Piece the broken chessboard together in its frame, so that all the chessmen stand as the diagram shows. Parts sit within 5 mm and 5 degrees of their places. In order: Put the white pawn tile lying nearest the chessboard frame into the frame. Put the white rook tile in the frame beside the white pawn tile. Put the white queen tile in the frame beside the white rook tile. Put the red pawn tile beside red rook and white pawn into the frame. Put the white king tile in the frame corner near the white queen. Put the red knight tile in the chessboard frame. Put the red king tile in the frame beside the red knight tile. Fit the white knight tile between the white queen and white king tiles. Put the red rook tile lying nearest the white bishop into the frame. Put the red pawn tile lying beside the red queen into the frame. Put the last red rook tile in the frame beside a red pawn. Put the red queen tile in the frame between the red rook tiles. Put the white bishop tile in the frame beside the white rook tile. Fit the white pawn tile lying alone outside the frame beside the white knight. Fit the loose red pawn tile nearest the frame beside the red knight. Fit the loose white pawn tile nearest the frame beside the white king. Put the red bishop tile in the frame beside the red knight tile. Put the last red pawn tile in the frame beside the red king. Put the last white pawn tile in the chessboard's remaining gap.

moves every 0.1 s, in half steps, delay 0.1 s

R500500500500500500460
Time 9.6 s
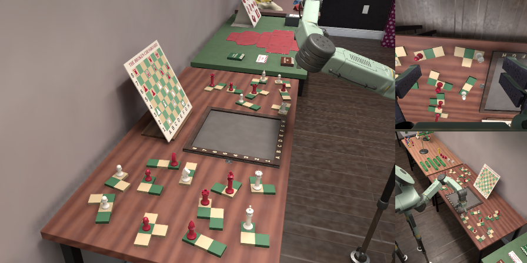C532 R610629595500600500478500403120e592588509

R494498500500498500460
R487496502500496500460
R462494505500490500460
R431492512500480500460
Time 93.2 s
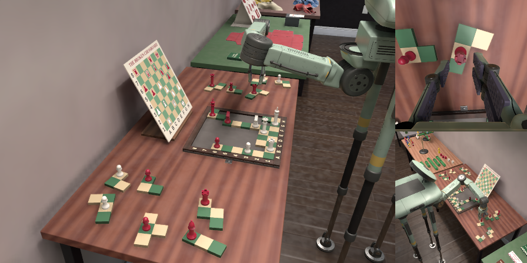C532 R569661629500600500593500464039e551596540

R499524499
R500532500
R500534500500500500492
R500528500
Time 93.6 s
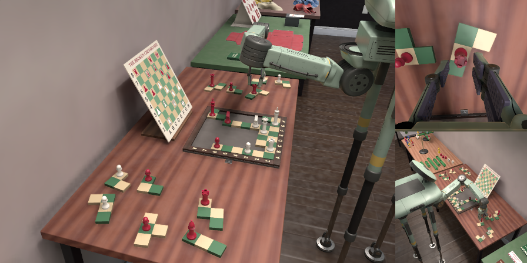C532 R569667629500600500593500464039e550599541

R500518500
hold
hold
R500500500500500500469
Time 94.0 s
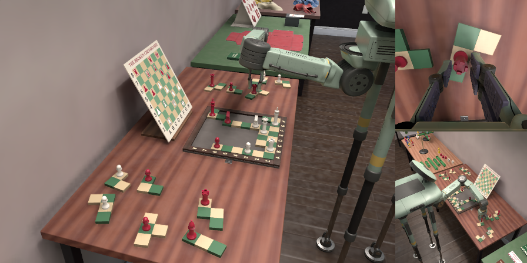C532 R569670628500600500593500464031e550600541

hold
hold
hold
hold
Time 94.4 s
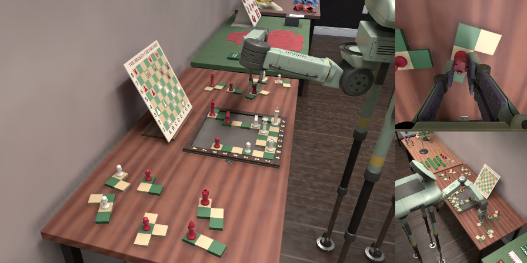C532 R569670628500600500593500464020e550600541

hold
hold
hold
hold
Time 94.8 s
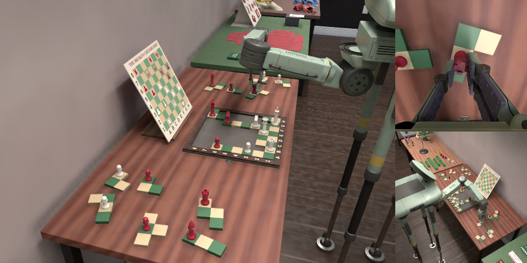C532 R569670628500600500593500464019e550600541

R499490501
R499476501
R500460500
R501450499
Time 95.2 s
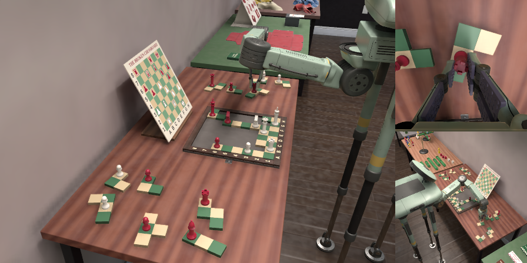C532 R569667629500600500593500464019e550598540

R501454499
R500466500
R500480500
hold
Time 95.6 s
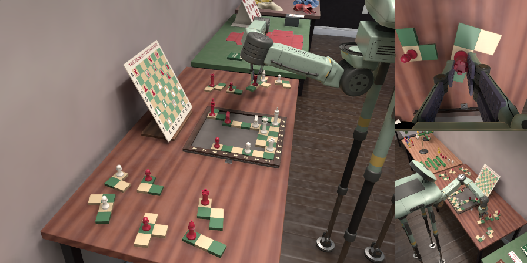C532 R569658628500600500593500464019e551595540

hold
hold
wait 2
R499500501
hold
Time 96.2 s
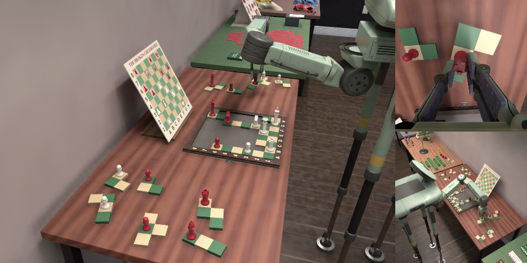C532 R569657629500600500593500464019e551594540

R499500501
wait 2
R496494493
R488482483500498500500
R471460461500494500500
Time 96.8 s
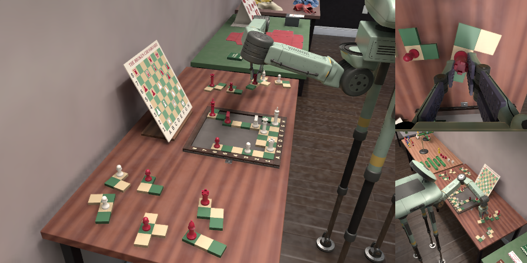C532 R568657628500600500594500465019e551593538

R453440439500492500500
R439426418500490500500
R429424403500488500500
R426442400499488499500
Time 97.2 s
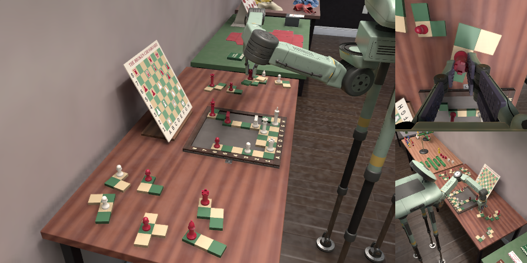C532 R557643613500600501596500471019e554588520

R423462398497488500500
R425484402499488501500
R425496402500486500500
R425500399500486500500
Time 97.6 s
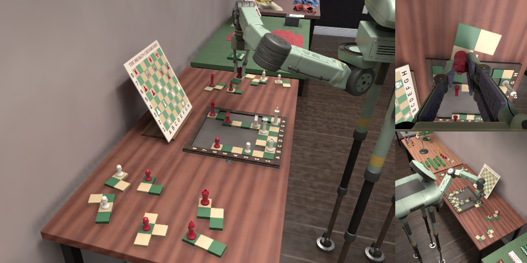C532 R541636592500600500598500480019e559589501

R425500399499488501500
R425500399499488501500
R426502400500486500500
R428504405500486500500
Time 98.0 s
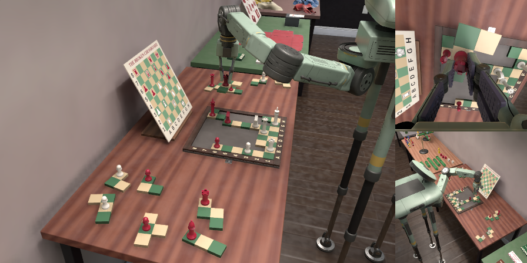C532 R525636570500600501599500489019e565592488

R432510409497488500500
R445530430499492501500
R462554450499494501500
R479578475
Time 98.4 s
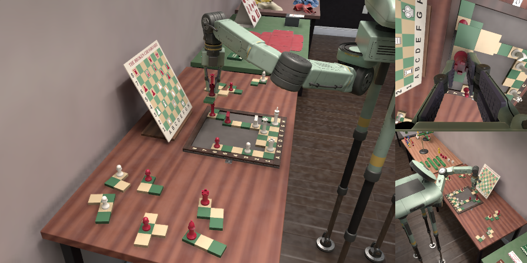C532 R512641552500600501600500497019e568596482

R493588493
R500582500
R501570501
R500546500
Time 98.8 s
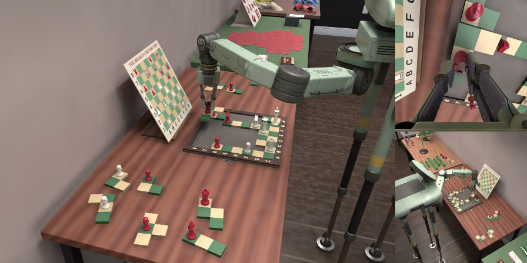C532 R510658550500600500600500498019e567604480

R500524500
hold
R501502501
hold
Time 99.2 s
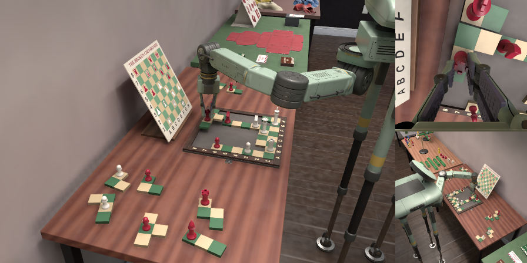C532 R510663550500600500600500498019e567606480

hold
R501504501
R503512500
R503518500e500516497
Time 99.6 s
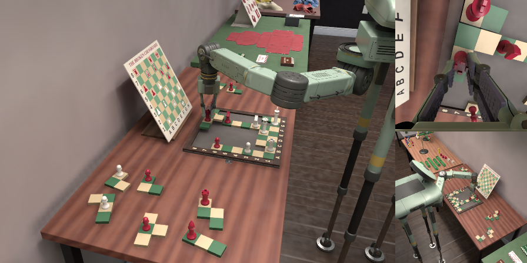C532 R511665550500600500600500498019e567607480

R500520500
R499516501
R499512501500502500500
hold
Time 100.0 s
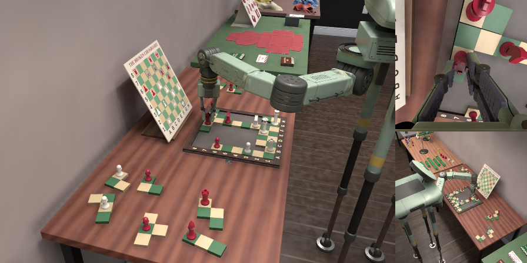C532 R511668550500600500600500497019e567609480

hold
R500502500500500500510
hold
hold
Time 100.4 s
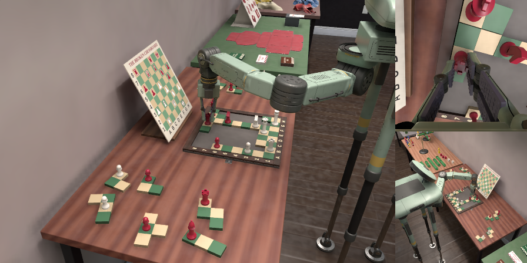C532 R511668550500600500600500497023e567609480

hold
R500498500
R500490500
R500478500
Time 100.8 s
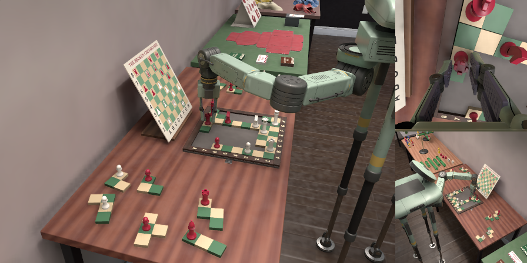C532 R511668550500600500600500497030e567609480

R500454500
R502432504500500500505
R508424524500504500500
R516430545500508500500
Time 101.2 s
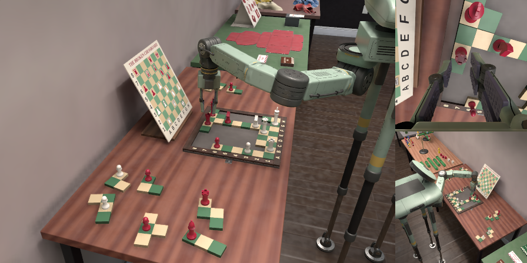C532 R511655552500600500600500496035e567602481

R528452578500514500500
R537476606500518500500
R543492623500522500500
R545498627500522500500
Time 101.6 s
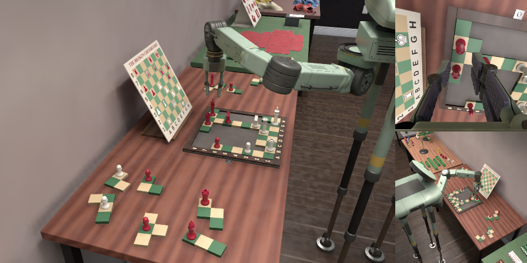C532 R517648570500600500599501486035e562598489

R545500627500522500500
R546500629500522500500
R545502625500522500500
R545504627501522499500
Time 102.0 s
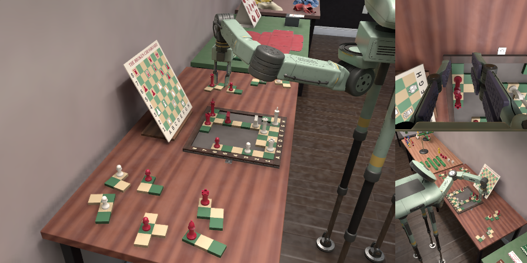C532 R528648601500600499595500467035e553596515

R545518627503522500500
R543536623501522501500
R539554613501520501500
R533564597501516501500
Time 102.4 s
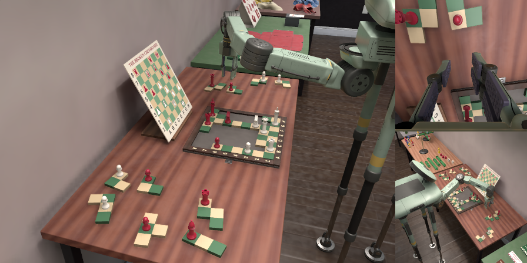C532 R538655628500600500588500453035e550600539

R520550563503510500500
R511530535503506500500
R503514511
hold
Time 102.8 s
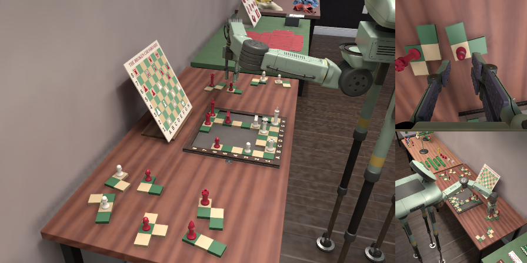C532 R541662637500600500585500448035e550603547

R499500499500500500500
hold
R499502499
R499512499
R499522499
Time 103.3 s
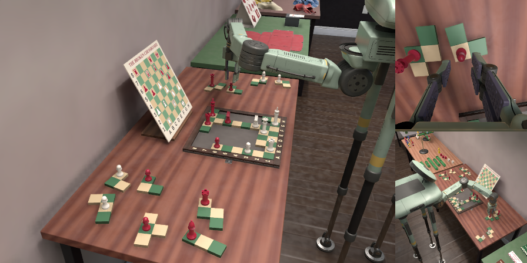C532 R541662637500600500585500448035e550604547

R500532500
R500538500500500500492
R500534500
R500524500
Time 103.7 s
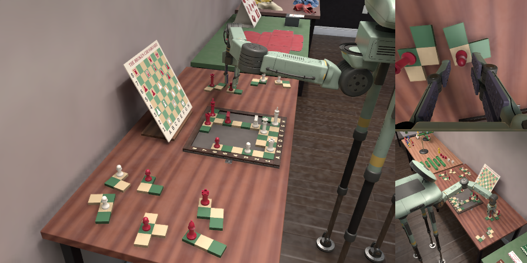C532 R541670637500600500585500448031e549608547

hold
hold
R500500500
R500500500500500500473
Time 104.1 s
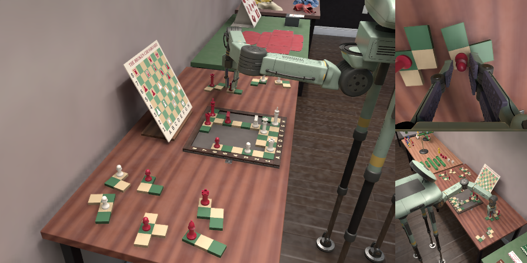C532 R541672637500600500585500448027e549608547

hold
hold
hold
hold
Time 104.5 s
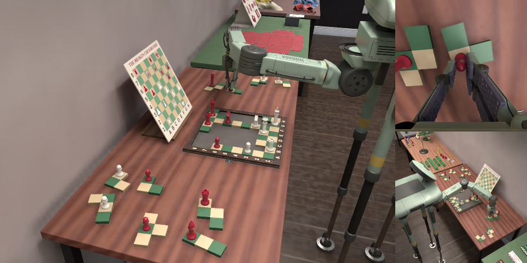C532 R541672637500600500585500448016e549608547

hold
hold
hold
R500494500
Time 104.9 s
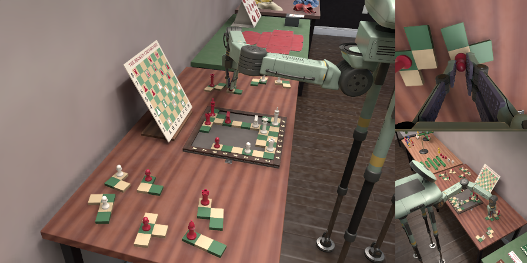C532 R541672637500600500585500448015e549608547

R500482500
R500466500
R500452500
R500448500
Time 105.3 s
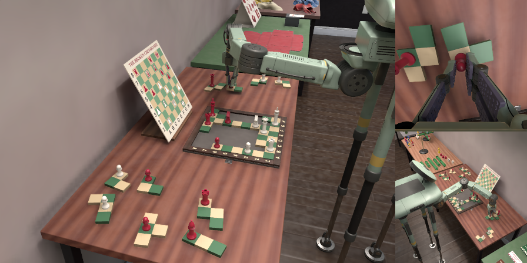C532 R541665637500600500585500448015e549605547

R500460500
R500476500
hold
R500498500
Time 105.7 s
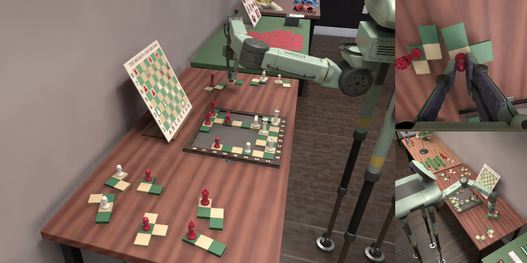C532 R541659637500600500585500448015e550602547

hold
hold
R498496490e497508492
R496488477e496502477
R494474448
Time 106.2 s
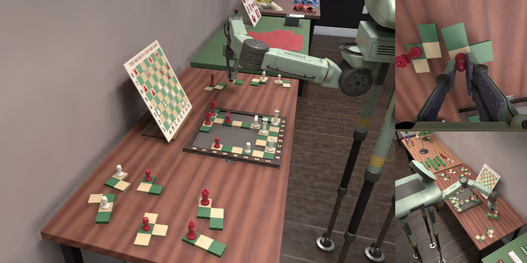C532 R540658635500600500585500448015e550603545

R492460415
R489450386
R488448373
R487460367
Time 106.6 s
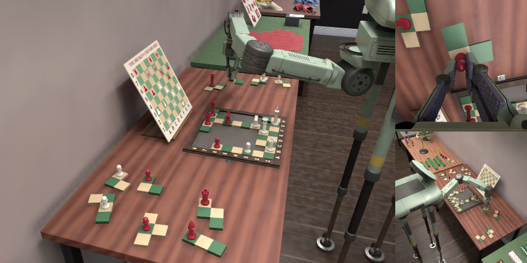C532 R538649613499600501585501448015e551598523

R487474365
R486488366
R486496366
R487500367
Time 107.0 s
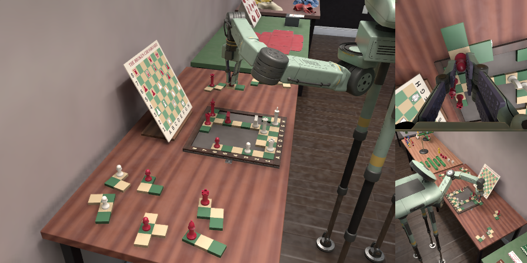C532 R536645584499600501585501448015e558598497

R487502365
R486500366e566508400
R486502369e578486408
R487506367
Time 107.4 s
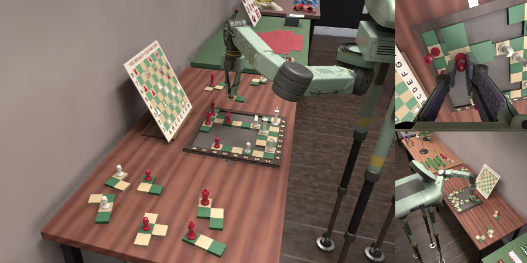C532 R533646556500600501585501448015e573598475

R486514366
R486540369
R488564373
R490576394
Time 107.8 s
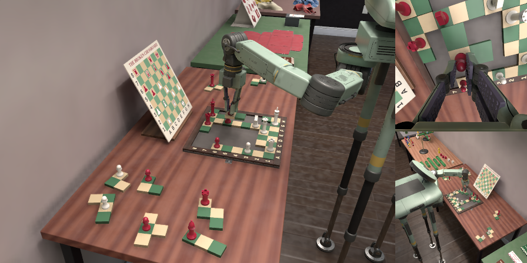C532 R530653527500600501585500448015e589605460

R492574418
R493554452
R498528482
hold
